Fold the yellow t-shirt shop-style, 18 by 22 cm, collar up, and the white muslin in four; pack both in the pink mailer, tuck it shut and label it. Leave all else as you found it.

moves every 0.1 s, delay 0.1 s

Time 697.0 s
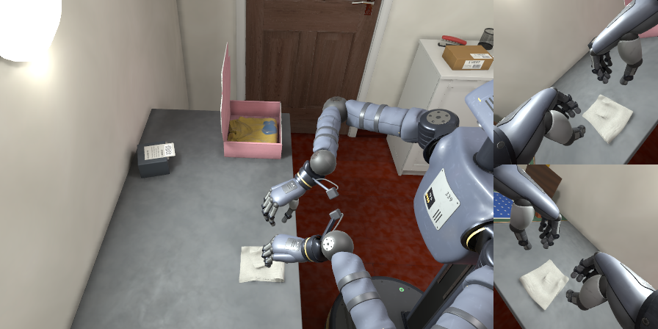C545 R523731418486598486407482467024t515527624i521566625m504566625r488567622l472569609e575697511 L523731386487598514592517466024t515472624i521434625m504434625r488433622l472432610e577691294

R500500501 L500500502500501500500 B500500510
hold
hold
R500500501t500501500i500499500r500499500l501499500 L500500501500501500500t500501500m500499500l500499500 B500500500
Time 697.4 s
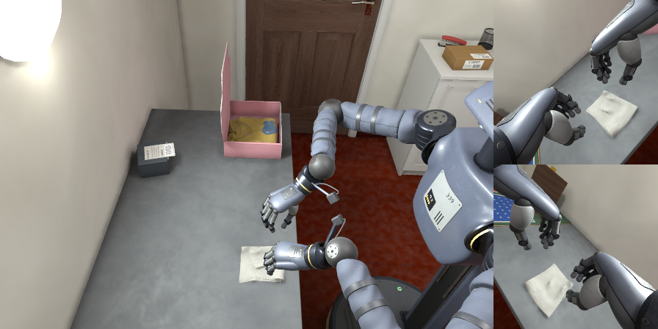C545 R523731413487598485408482464024t515527624i521566625m504566625r488567622l472569609e572697508 L523731382487598514593517468024t515472624i521434625m504434625r488433622l472432610e581691291

R498502505500498501500m500499500 L498500502500504500500i500499500r500499500l500498500
R495504509500495503500m500501500r500499500l500498500 L495501503499508500500t500502500i500498500m500499500
R494505512500494503500t500505499i500498500m500499500r500499500 L494502505499511500500t500501500m500499500r500499500
R493505512500494503500t500501500m500498500r500498500l500498500 L494503506499512500500t500502500m500498500r500498500l500498500
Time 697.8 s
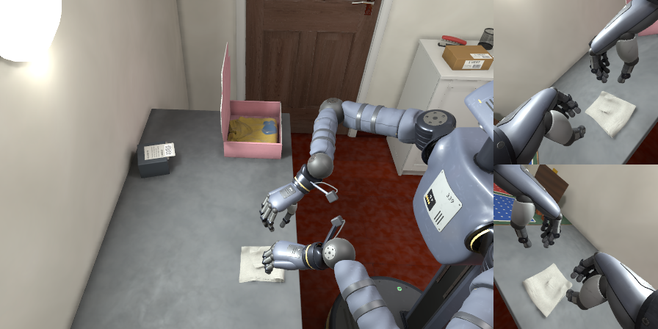C545 R522732415485598485410480461022t515528624i521565625m504566625r488566621l473568609e574697510 L522731383488598514591517462026t515473624i521433625m504433625r488432622l472431610e580691291

R493506512500493503500t500505499i500497499m500498500r500499500 L493505506499511499500t500501500m500499500
R493507512500493504500t500500501i500499500m500498500r500499500 L493506506499512499500t500502500i500499500m500499500
R492508512499493504500t500503500i500498500m500499500r500499500 L494507507499512500500t500501500m500499500
R492508512499493503500t500499500i500500501m500498500l500499500 L494508508499512500500t500501500i500498500r500499500l500499500
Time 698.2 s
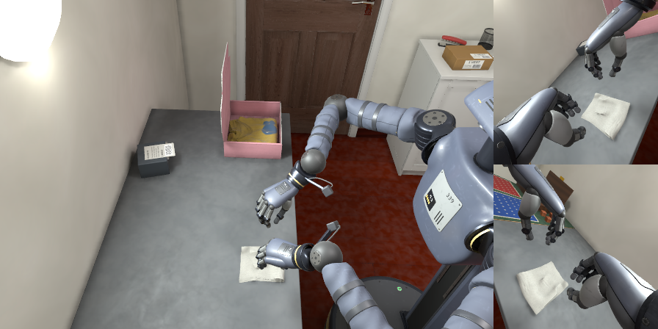C545 R518734420482597483416476452017t515532624i521563625m504564625r488565621l472566609e578697516 L520734386491599514583515446029t515475624i521432625m504431625r487431622l472429610e579690292

R491508511499492503500t500499500r500499500 L493510508498513499500t500501500m500499500
R491509510499492504500t500499500m500501500r500499500l500498500 L493511508498513499500m500499500r500498500l500498500
R491510509499492504500m500499500l500499500 L494511508498512500500t500501500m500499500
R491510508499492503500i500498499m499500500r500499500l500499500 L494512508498512500500t500501500i500499500m500499500
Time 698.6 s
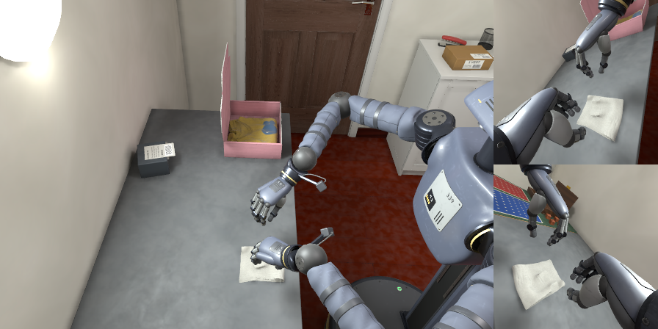C545 R514738425479596479423471443017t515531624i521563626m504563625r488563621l472565609e582697519 L517738389495599513571513431031t515476624i521430625m504430625r487429622l472428610e576690296

R491510507498492503500t500504499i500496499m500498500 L494512508498512499500t500501500m500499500
R490511507498492503500t500501500i500499500r500499500l500499500 L495513509498512499500t500501500m500499500l500499500e491501513
R490511507498492503500t500504499i500498500 L495514509497512500500
R491511507498492503500t500499500i500501500m500499500r500499500 L495514509497511500500t500501500i500499500m500499500r500499500
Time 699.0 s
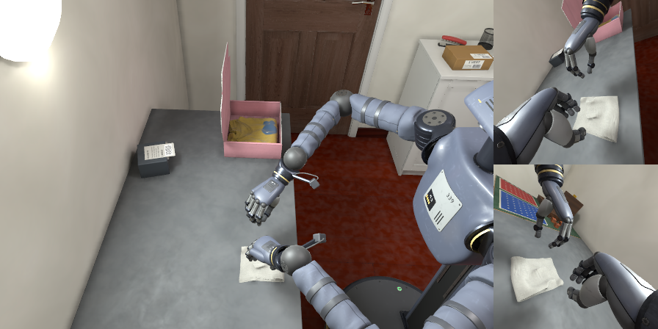C545 R510743428478594475433466434013t515533624i521560625m504562625r488562621l472564609e583696521 L514743393498599510557510418033t515477624i521429625m504429625r487428622l472427610e572691301

R491511506498493503500t500502500i500498500 L495516509497510500500
R490511506499493503500t500499501i500501500 L495518509497510500500
R491512505499493502500t500502500i500498500 L496519509496510500500
R491511504498493502500t500499500i500501500 L497519509496509500500
